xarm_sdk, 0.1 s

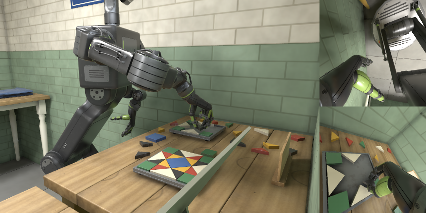R 410 -33 869, 1 0 -100, 91 42 1, 17, tips 15 31 124, 24 62 125, 6 64 125, -10 43 56, -22 42 51. L -63 193 755, -86 -22 -46, -39 -32 87, 96, tips 15 12 123, 21 -106 124, 4 -106 125, -13 -107 122, -28 -104 102. Base. Camera 478 -936 1135, -25 95 -21, 97 26 0
right.set_servo_cartesian([410.3, -33.4, 869.3, 179.4, 0.2, 114.7])
right.set_gripper_position(150)
right.move_thumb(15.0, 31.2, 124.2)
right.move_index(24.0, 62.1, 125.2)
right.move_middle(6.0, 64.1, 125.1)
right.move_ring(-10.0, 42.8, 55.7)
right.move_little(-21.9, 41.5, 50.6)
left.set_servo_cartesian([-62.9, 192.6, 755.0, 118.1, 11.0, -70.1])
left.set_gripper_position(850)
left.move_thumb(15.0, 12.0, 123.1)
left.move_index(21.1, -105.7, 124.2)
left.move_middle(4.0, -106.2, 125.3)
left.move_ring(-12.5, -106.9, 121.5)
left.move_little(-28.1, -104.4, 102.2)
base.move(0.0, 0.0, 0.0)

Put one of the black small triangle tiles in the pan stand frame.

right.set_servo_cartesian([409.2, -34.0, 868.3, 179.7, 0.0, 115.2])
right.set_gripper_position(18)
right.move_thumb(15.9, 41.5, 121.2)
right.move_index(23.0, 56.9, 123.5)
right.move_middle(6.0, 58.4, 123.1)
right.move_ring(-10.1, 42.3, 56.2)
right.move_little(-21.4, 41.6, 50.9)
left.set_servo_cartesian([-62.6, 193.0, 754.9, 118.1, 11.0, -70.1])
base.move(-0.1, 0.0, 0.0)
